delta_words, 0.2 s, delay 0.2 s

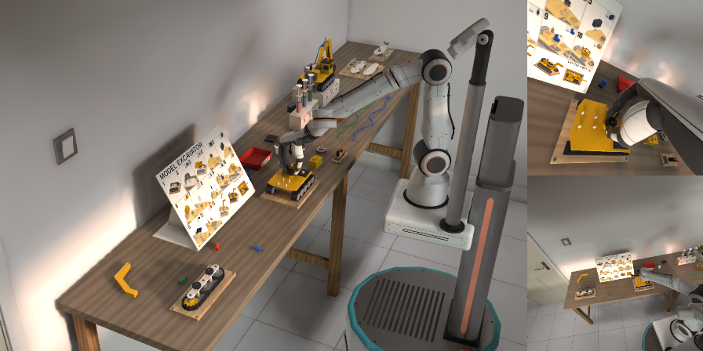R 102 1345 2218, -1 100 -1, -69 -1 73, 19, tips 20 45 177, 34 84 178, 9 85 178, -14 57 93, -30 56 84. Base. Camera 1447, 0 53 85, 100 0 0

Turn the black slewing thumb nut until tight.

R left 2 up 1 away 1 cw 44 close 17t504526491i498489496m499487494r500500493l501501494 B500500500
